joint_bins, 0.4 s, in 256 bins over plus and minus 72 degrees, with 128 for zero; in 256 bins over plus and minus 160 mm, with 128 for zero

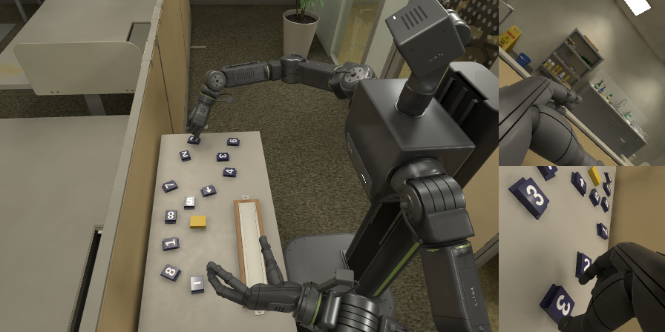R joints 49 62 -50 84 99 -57 -75, 569 -338 41, 35 -9 -93, 25 97 0, 28, tips 12 11 104, 12 67 106, 5 37 62, -8 34 55, -18 32 50. L joints -11 60 33 126 88 -30 78, 478 311 339, 45 -89 3, -89 -45 -5, 81, tips 13 10 103, 18 -89 104, 3 -89 105, -11 -90 102, -24 -88 86. Torso joints 630. Base. Camera 510 568 829, -11 -68 -73, -99 11 4

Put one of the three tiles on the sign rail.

126 124 128 121 128 130 122 42 128 138 128 128 119 128 128 128 128 128 128 128 128 128 128 128 128 128 128 128 128 128 255 128 128 128 128 128 128 128 128 128 128 128 128 128 128 128 128 128 128 128
